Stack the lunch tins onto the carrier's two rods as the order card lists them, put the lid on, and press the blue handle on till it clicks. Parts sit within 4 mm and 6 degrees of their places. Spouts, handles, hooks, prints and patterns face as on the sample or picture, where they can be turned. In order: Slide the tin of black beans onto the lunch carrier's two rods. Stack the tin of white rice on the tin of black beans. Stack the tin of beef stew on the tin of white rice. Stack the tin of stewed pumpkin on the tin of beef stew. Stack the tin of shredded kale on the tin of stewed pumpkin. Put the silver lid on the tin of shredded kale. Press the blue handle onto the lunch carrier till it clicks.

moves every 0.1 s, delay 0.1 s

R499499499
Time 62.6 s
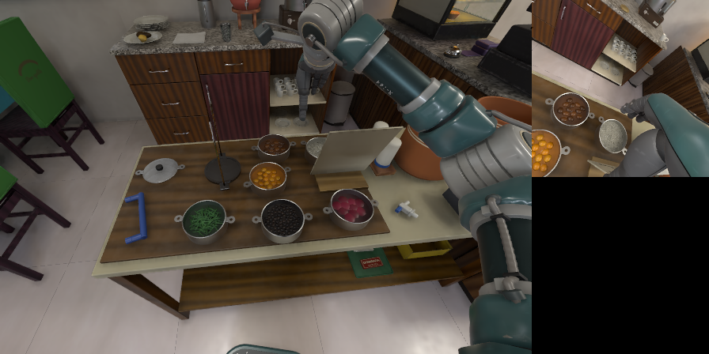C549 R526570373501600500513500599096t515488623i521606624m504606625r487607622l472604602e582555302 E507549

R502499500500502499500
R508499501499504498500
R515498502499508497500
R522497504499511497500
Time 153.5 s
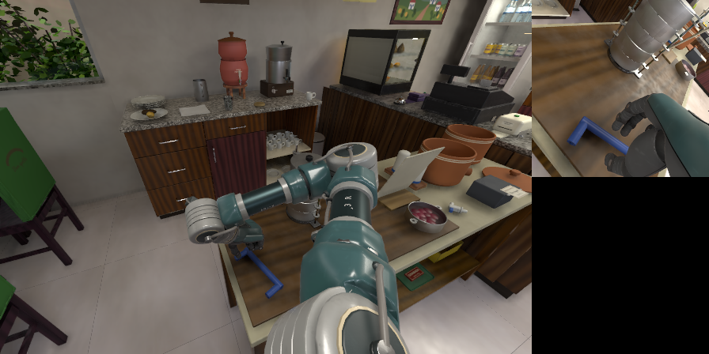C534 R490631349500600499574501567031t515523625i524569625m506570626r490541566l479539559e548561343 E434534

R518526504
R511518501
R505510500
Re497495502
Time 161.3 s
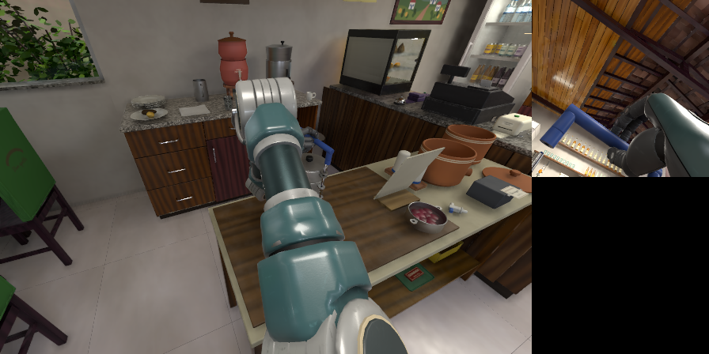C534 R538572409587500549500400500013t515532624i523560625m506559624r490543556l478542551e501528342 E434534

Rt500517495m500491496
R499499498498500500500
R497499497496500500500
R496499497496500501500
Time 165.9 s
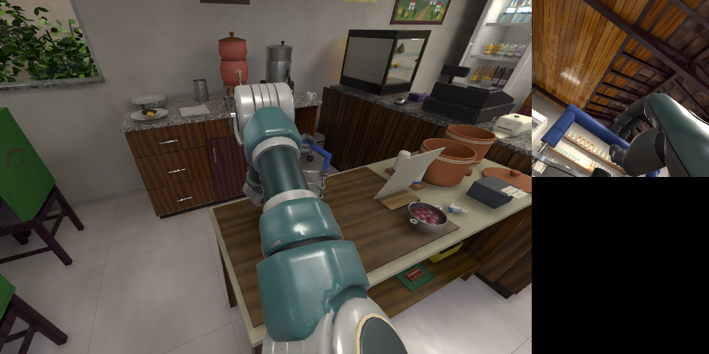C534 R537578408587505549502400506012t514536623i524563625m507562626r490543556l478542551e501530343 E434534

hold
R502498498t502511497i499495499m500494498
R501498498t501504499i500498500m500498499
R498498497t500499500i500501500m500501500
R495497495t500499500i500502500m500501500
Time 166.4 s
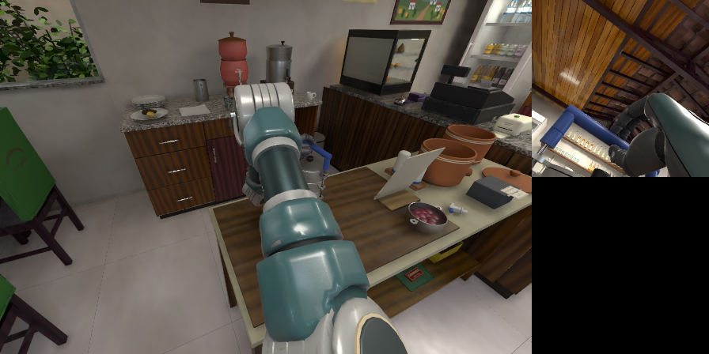C534 R536578408587504549502400505013t515534623i524563626m507562627r490543556l478542551e501530343 E434534

R489496492t500499500i500503500m500502500
R483495489t500498500i500503500m500503500
R481495488t500494500i500506500m500508499r500499502l500499501e487498496
R483496489t500492501r500497503l500500503e484498495
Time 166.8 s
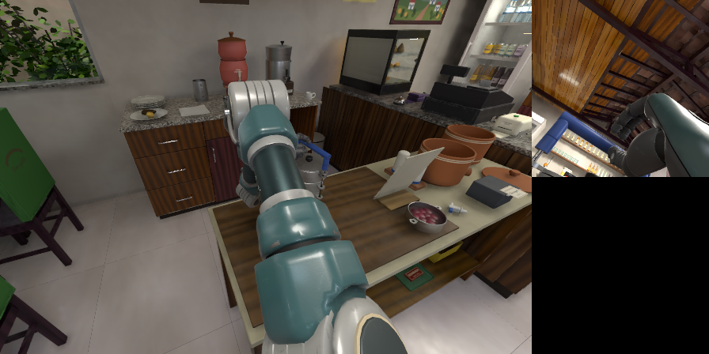C534 R531577405587504549502400505018t515532624i524566626m507565627r490543556l478542551e498528342 E434534

R490498492r500498506l500499504
R497499496t500496501m500501500r500499504
Rt500498500l501497504
Rr500500502l501498503
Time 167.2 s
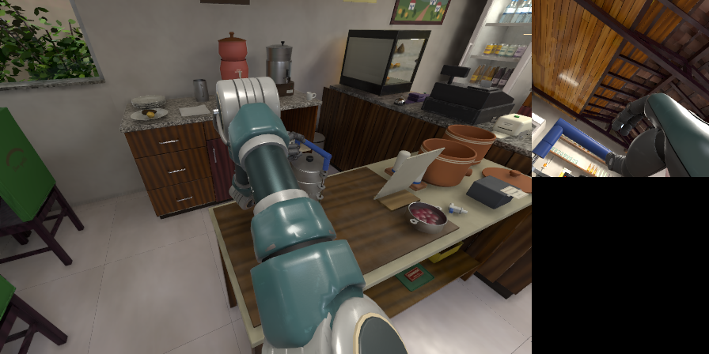C534 R527576403587504549502400505031t514525625i524570626m507571626r490540561l478541555e494527340 E434534

R500498498t500498500i500501500m500501500r500500502l501499503
R494489495t501492500i500507500m500506500r500500502
R488479492t501487500i500512500m500512500r500500502l500500502e491484490
R484474489t500483500i500516500m500516500r500500502e488481487
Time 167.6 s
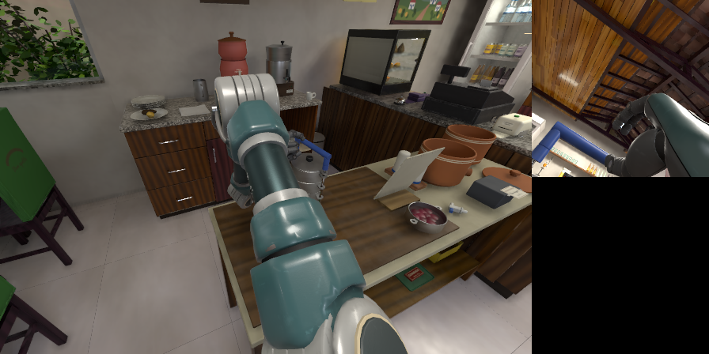C535 R525574402587504549502400505039t515520624i524574626m507574626r490540564l479539559e494526339 E434534

R484474489t500482500i500517500m500518500r500500502e489482487
R487478491t500482500i500517500m499518500
R491484494t500482499i500514500m499518499
R496491496t500487498i500510499m500513499
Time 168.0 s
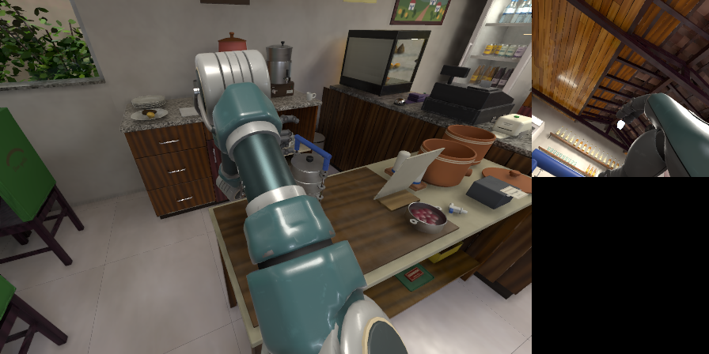C534 R519564399587504549502400505083t515498625i524596626m506596626r490540566l478539560e489517334 E434534

Ri500507498
R500499498
Rm500501500
Rt500499500
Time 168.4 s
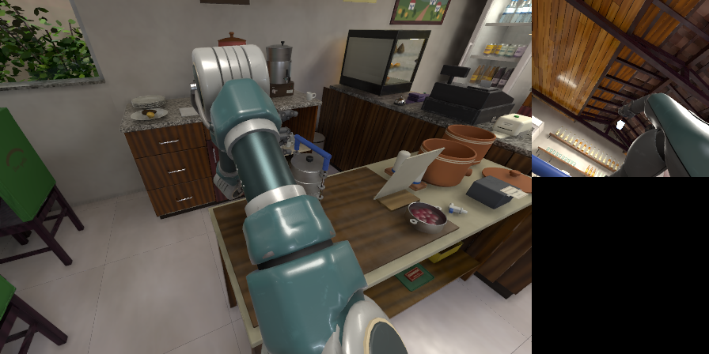C534 R518563398587504549502400505096t515488623i524601626m507606625r490540566l478539560e489516333 E434534

hold
hold
hold
hold
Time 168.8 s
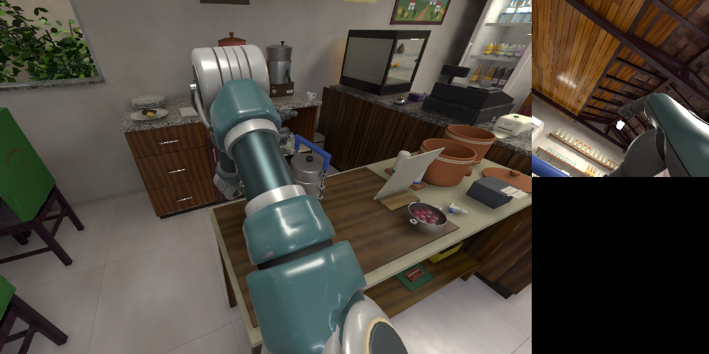C534 R518563398587504549502400505096t515487623i524601626m506606625r490540566l478539560e489516333 E434534

hold
hold
hold
hold
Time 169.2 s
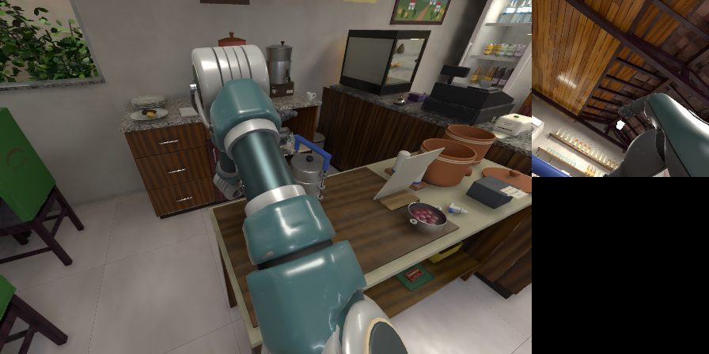C534 R518563398587504549502400505096t515488623i524601626m506606625r490540566l478539560e489516333 E434534

hold
hold
hold
hold
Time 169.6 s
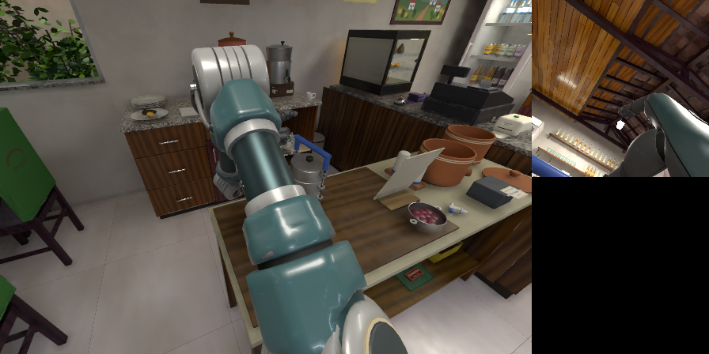C534 R518563398587504549502400505096t515488623i524601626m506606625r490540566l478539560e489516333 E434534

done
